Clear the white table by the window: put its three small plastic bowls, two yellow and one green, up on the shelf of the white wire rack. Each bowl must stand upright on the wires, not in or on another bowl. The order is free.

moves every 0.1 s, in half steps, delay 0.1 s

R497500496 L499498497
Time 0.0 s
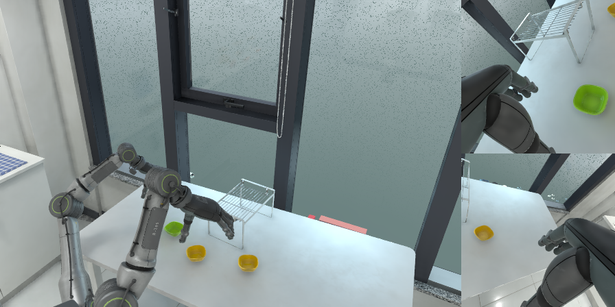C527 R483675466500600500595500532114t518487647i525624648m505625649r485625645l467623622e430685409 L419727598500600500405500468114t518513647i525376648m505376649r485375645l467377622e333717555

R497498496e503502504 L499496497
R497494496e503496504 L499490497
R497486496e501488503 L499482497e502488501
R497476496e503480504 L497474496e501480503
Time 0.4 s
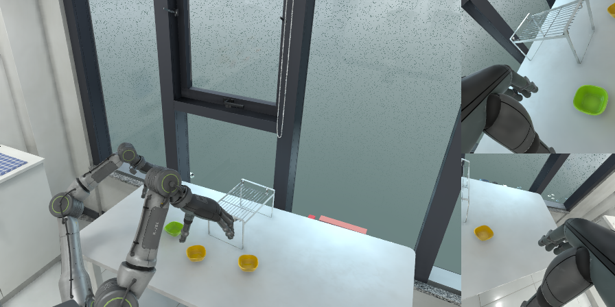C527 R483675466500600499595500532114t518487647i525624648m505625649r485625645l467623622e430684409 L419727598500600500405500468114t518513647i525376648m505376649r485375645l467377622e333716555

R498468495e503470504 L499466497e501472503
R498460495e503462504 L499458497e501462503
R500450496e512458504 L498448499e502452501
R497442496e515452506 L499440497e503444499
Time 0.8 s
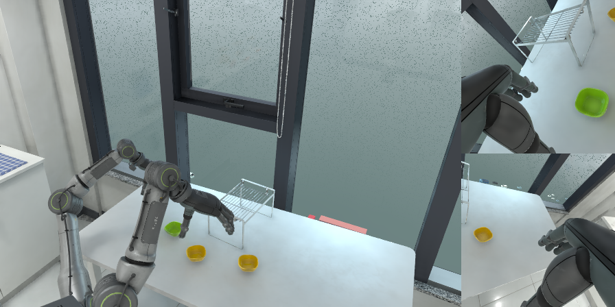C527 R483669466500600499595500532114t518487647i525624648m505625649r485625645l467623622e431678409 L419721598500600500405500468114t518513647i525376648m505376649r485375645l467377622e333710554

R499434497e514448503 L499432497e504436497
R497428496e511444501 L499426497e507428492
R497430496e508442502 L497426496e506430494
R497432496e505440503 L497428496e504434497
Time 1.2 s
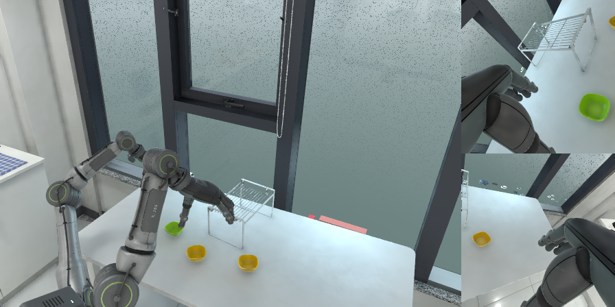C527 R483658466501600500595499532114t518487647i525624648m505625649r485625645l467623622e432669409 L419710598500600500405500468114t518513647i525376648m505376649r485375645l467377622e334699553

R499434497e505440503 L498432499e502438501
R499432497e505440503 L498432499e503436499
R499434497e504440502 L499434497e502438501
R499434497e504440502 L499434497e502438501
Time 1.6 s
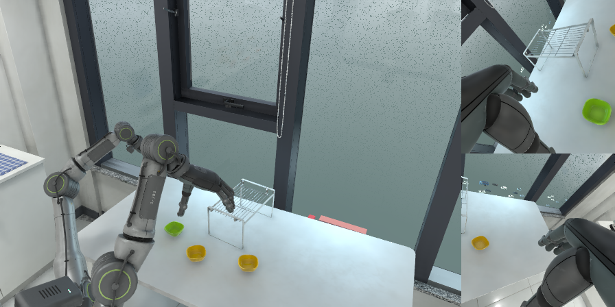C527 R483649466501600500595499532114t518487647i525624648m505625649r485625645l467623622e432662409 L419701598500600500405500468114t518513647i525376648m505376649r485375645l467377622e334691553

R497434496e503440504 L499436497e501440503
R499434497e503440504 L499436497e501440503
R499434497e503440504 L499434497e502438501
R499434497e503440504 L497432496e502438501
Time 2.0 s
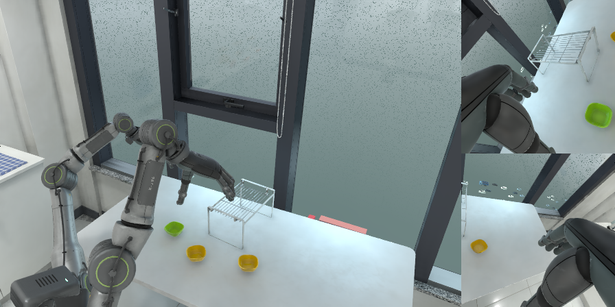C527 R483639466501600500595499532114t518487647i525624648m505625649r485625645l467623622e432652409 L419691598500600500405500468114t518513647i525376648m505376649r485375645l467377622e334682553

R497434496e503440504 L497432496e503436499
R497432496e504440502 L497432496e503436499
R497432496e504440502 L499432497e503436499
R497434496e503440504 L499434497e502438501
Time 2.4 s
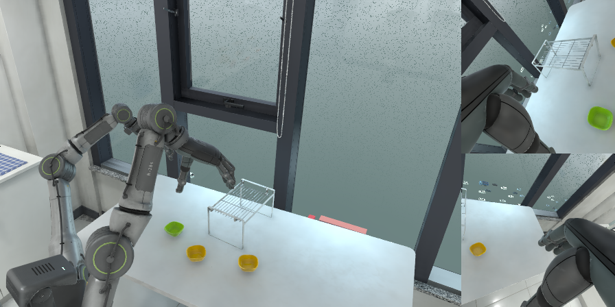C527 R483629466501600500595499532114t518487647i525624648m505625649r485625645l467623622e432642409 L419681598500600500405500468114t518513647i525376648m505376649r485375645l467377622e334671553

R499434497e503440504 L499434497e502438501
R499434497e503440504 L497434496e502438501
R499434497e503440504 L497434496e502438501
R497434496e503440504 L497432496e502438501
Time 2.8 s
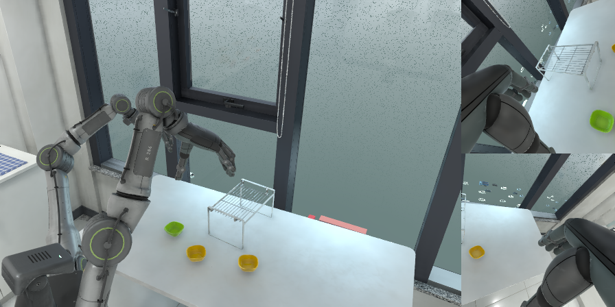C527 R483619466501600501595499532114t518487647i525624648m505625649r485625645l467623622e432632409 L419671598500600500405500468114t518513647i525376648m505376649r485375645l467377622e334661553

R497434496e503440504 L499434497e502438501
R497434496e503440504 L499434497e502438501
R497434496e503440504 L499434497e502438501
R499434497e504440502 L497432496e503436499
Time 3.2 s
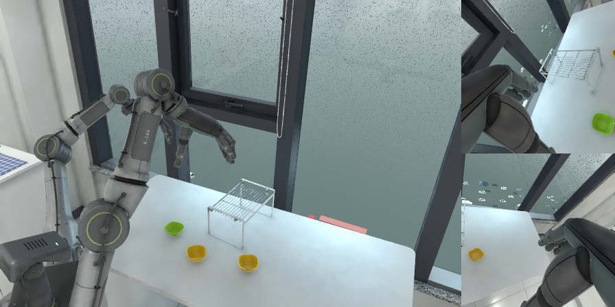C527 R483609466501600500595499532114t518487647i525624648m505625649r485625645l467623622e432622409 L419661598500600500405500468114t518513647i525376648m505376649r485375645l467377622e334651553

R499436497e503440504 L497434496e502438501
R497434496e503440504 L497434496e502438501
R497434496e503440504 L497434496e502438501
R497432496e504440502 L499434497e504436500
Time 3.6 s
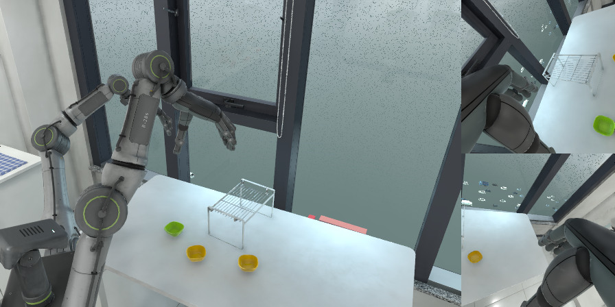C527 R483599466501600500595499532114t518487647i525624648m505625649r485625645l467623622e432612409 L419651598500600500405500468114t518513647i525376648m505376649r485375645l467377622e334641553

R498436495e503440504 L497434496e502438501
R498434495e505440503 L497434496e502438501
R498436495e503440504 L497434496e502438501
R497436496e504442505 L497434496e504438502
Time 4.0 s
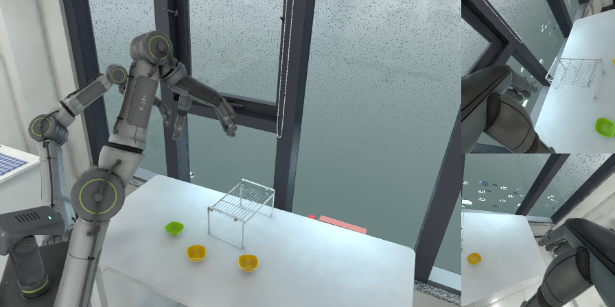C527 R483589466501600500595499532114t518487647i525624648m505625649r485625645l467623622e432602408 L419641598500600500405500468114t518513647i525376648m505376649r485375645l467377622e334631553

R497438496e503442504 L499438497e502442505
R497444496e502442505 L499444497e499450511
R497452496e489444503 L499452497e498458512
R497462496e491454504 L497460496e500466509
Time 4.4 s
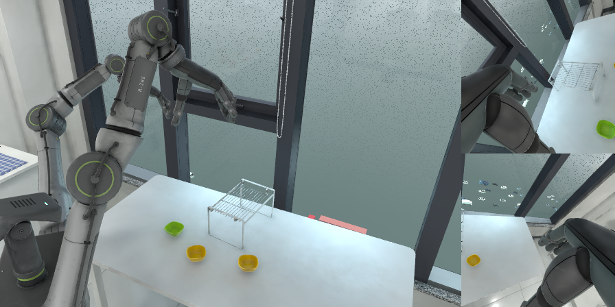C527 R483580466500600500595500532114t518487647i525624648m505625649r485625645l467623622e432592409 L419632598500600500405500468114t518513647i525376648m505376649r485375645l467377622e334622554

R497472496e494468503 L497470496e500474504
R497482494e501484503 L497478496
Re503494504 L498486495
hold
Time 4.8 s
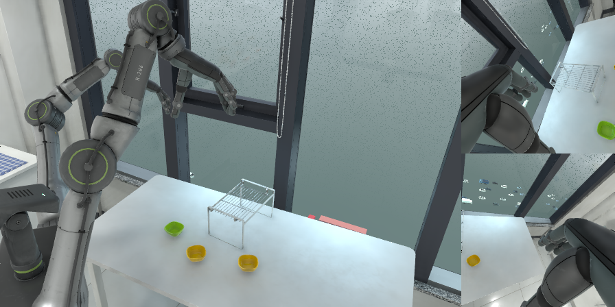C527 R483575466500600499595501532114t518487647i525624648m505625649r485625645l467623622e430585409 L419628598500600500405500468114t518513647i525376648m505376649r485375645l467377622e333618555

R498498495
hold
hold
hold
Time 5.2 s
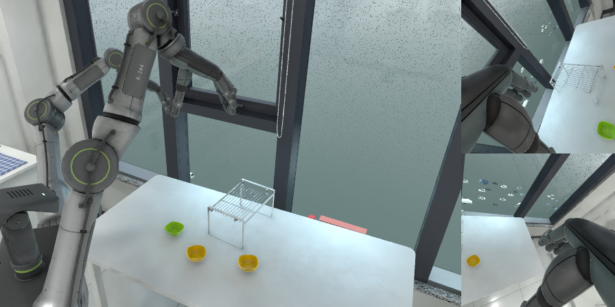C527 R483575466500600500595500532114t518487647i525624648m505625649r485625645l467623622e431585409 L419627598500600500405500468114t518513647i525376648m505376649r485375645l467377622e333617555

R497500494
Re495498502 L497496496
R497492494e495490502 L497488496e503492504
R497480494e495478502 L497476496e503480504
R497462494e501464503 L497460496e504464502
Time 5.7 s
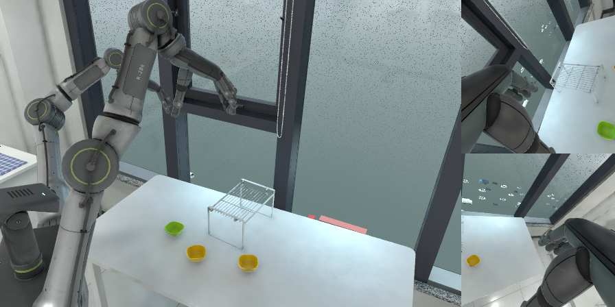C527 R483575466500600499595501532114t518487647i525624648m505625649r485625645l467623622e431585409 L419627598500600500405500468114t518513647i525376648m505376649r485375645l467377622e333617555

R497446494e515458506 L497444496e503448499
R497432494e518450505 L498430495e506432494
R498428495e516446504 L498426495e507426492
R498428495e510442503 L500426496e508428493
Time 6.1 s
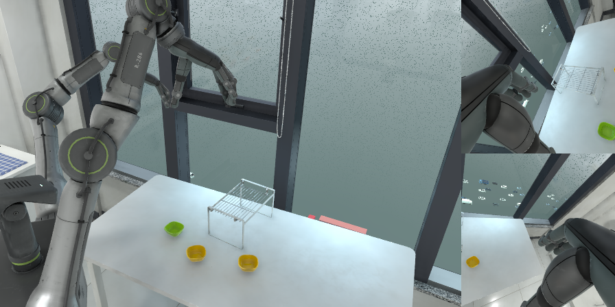C527 R483566466500600500595500532114t518487647i525624648m505625649r485625645l467623622e432575408 L419618598500600500405500468114t518513647i525376648m505376649r485375645l467377622e334606554

R498430495e507442504 L497428496e506430497
R497434496e505442503 L496432498e504436500
R497434496e504442505 L496432498e504436500
R497436496e504442505 L497436496e504440502
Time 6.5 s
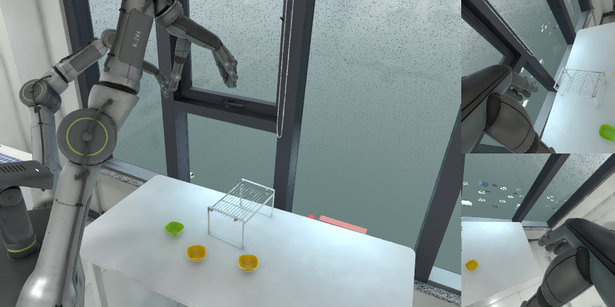C527 R483557466501600501595499532114t518487647i525624648m505625649r485625645l467623622e432568408 L419609598500600500405500468114t518513647i525376648m505376649r485375645l467377622e334598553

R497436496e504442505 L497436496e504438502
R498436495e504442505 L498434495e504438502
R498436495e504442505 L498434495e504438502
R498436495e504442505 L498434495e504436500
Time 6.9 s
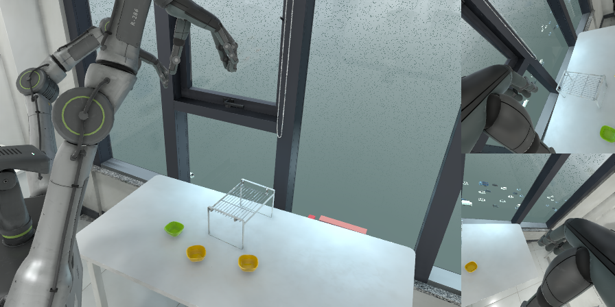C527 R483546466501600500595499532114t518487647i525624648m505625649r485625645l467623622e432556408 L419598598500600500405500468114t518513647i525376648m505376649r485375645l467377622e334586553

R497440496e502442505 L497438496e502442505
R497450496e488440505 L497448496e498454512
R497464496e489454503 L497464496e498470512
Re492474502
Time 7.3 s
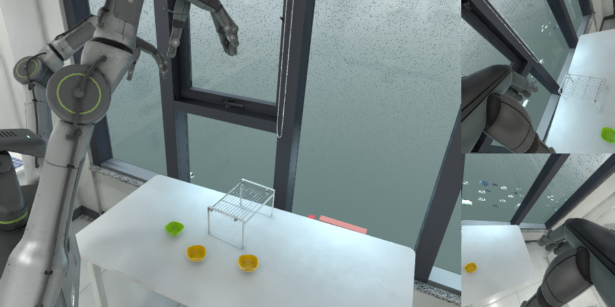C527 R483538466500600500595500532114t518487647i525624648m505625649r485625645l467623622e432548409 L419589598500600500405500468114t518513647i525376648m505376649r485375645l467377622e333579554

Re500494504
R497498494e504502505
Re507504504
hold
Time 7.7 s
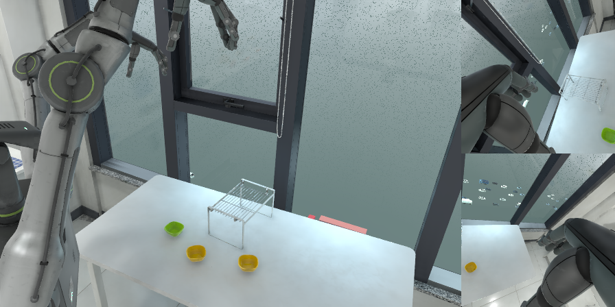C527 R483535466500600499595500532114t518487647i525624648m505625649r485625645l467623622e430544408 L419588599500600500405500468114t518513647i525376648m505376649r485375645l467377622e333577555

hold
hold
hold
L499500497
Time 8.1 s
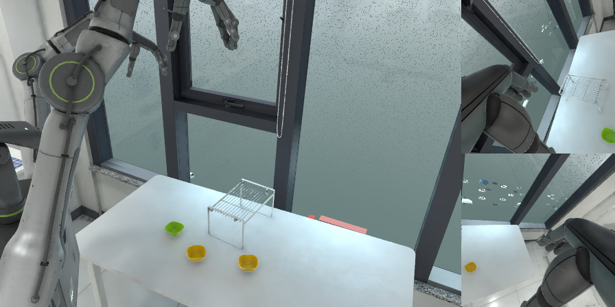C527 R483535466500600499595500532114t518487647i525624648m505625649r485625645l467623622e430544408 L419587598500600500405500468114t518513647i525376648m505376649r485375645l467377622e333577555

L500508500
L504518502499498502500
L506530506496496503500
L507542508494496506500
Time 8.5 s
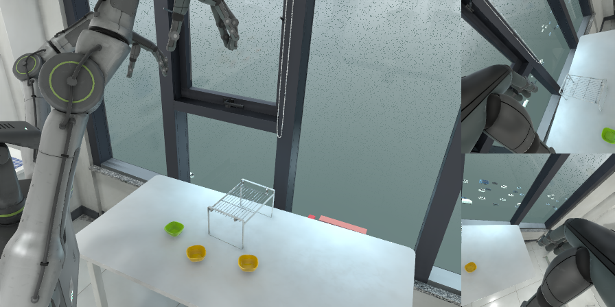C527 R483535466500600499595500532114t518487647i525624648m505625649r485625645l467623622e430544408 L420589599500600500405500468114t518513647i525376648m505376649r485375645l467377622e333578556

L509554512494494506500
L513566514493494508500
L515578515492492507500
L516588517491492509500
